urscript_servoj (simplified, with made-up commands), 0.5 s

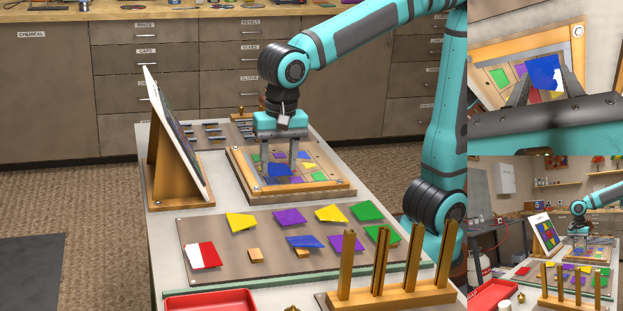R joints -2 -4 113 0 71 107, 597 15 39, 0 0 -100, 96 -27 0, 52. Camera 1216 969 571, -43 -80 -41, -89 46 1
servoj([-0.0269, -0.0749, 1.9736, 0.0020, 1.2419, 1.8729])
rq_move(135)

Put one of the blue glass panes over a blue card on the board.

servoj([-0.0219, -0.0735, 1.9970, -0.0031, 1.2193, 1.8715])
rq_move(146)
